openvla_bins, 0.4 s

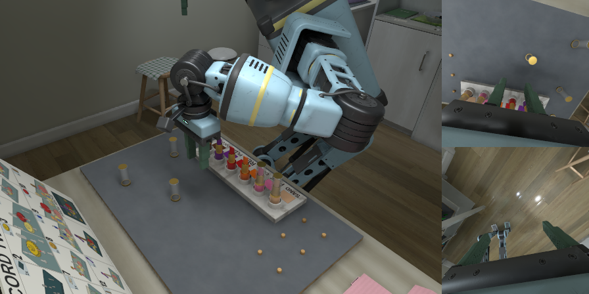R -146 -563 1398, -1 81 59, -6 -59 81, 110. L -52 25 777, 0 80 60, -62 -47 63, 38. Base. Camera 614, 0 -81 -59

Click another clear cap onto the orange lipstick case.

128 128 128 128 128 128 255 88 150 143 126 128 128 88 128 128 128
